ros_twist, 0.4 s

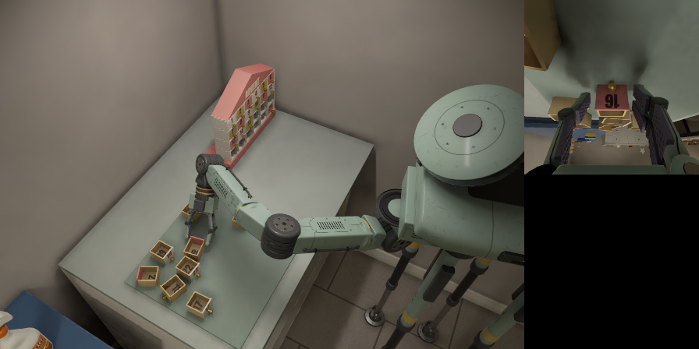R 818 100 46, 2 61 -79, -100 5 1, 64. Base. Camera 406 774 1255, 18 -62 -76, -97 -26 -1

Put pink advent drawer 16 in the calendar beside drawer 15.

twist: {linear: {x: -0.001, y: 0.002, z: -0.007}, angular: {x: 0.00, y: 0.00, z: -0.01}}
gripper: {position: 0.064}
cmd_vel: {linear: {x: 0.000, y: 0.000}, angular: {z: 0.000}}
